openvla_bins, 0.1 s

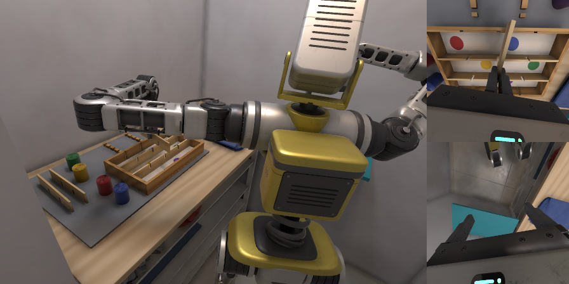R 391 -120 804, -7 86 51, -99 -11 5, 110. L -253 -29 909, -5 87 49, 69 -33 64, 5. Base. Camera 582, 7 -86 -51

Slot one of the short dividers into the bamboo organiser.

128 128 128 128 128 128 255 132 134 128 129 116 120 0 128 128 128
